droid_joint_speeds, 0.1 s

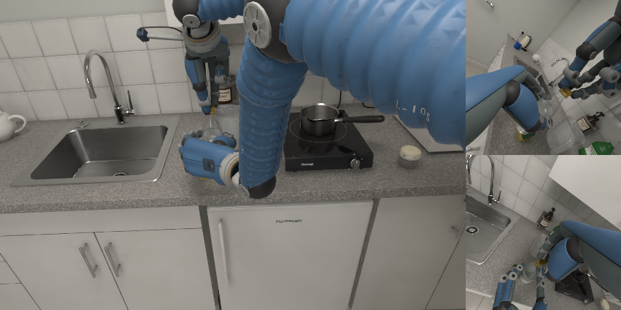R joints 107 -21 23 29 -56 -75 90, 916 -22 283, 1 -2 -100, 63 -77 2, 19, tips 26 49 198, 42 92 200, 10 96 200, -19 69 90. L joints 104 -11 12 83 6 59 69, 910 -13 170, 64 -72 -26, -74 -67 0, 56, tips 26 -30 198, 36 -112 200, 7 -113 199, -22 -109 193. Torso joints 439. Camera 252 498 648, 62 -56 -55, -70 -71 -6

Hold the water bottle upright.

[0.02, 0.01, 0.00, 0.05, 0.01, 0.02, 0.02, 0.88, -0.001, -0.051, 0.010, 0.000, 0.030, 0.010, 0.000, 0.030, 0.010, 0.000, 0.000, 0.000, 0.00, 0.00, 0.00, 0.00, 0.00, 0.00, 0.00, 0.73, 0.000, 0.000, 0.000, 0.000, 0.000, 0.000, 0.000, 0.000, 0.000, 0.000, 0.000, 0.000, 0.000]
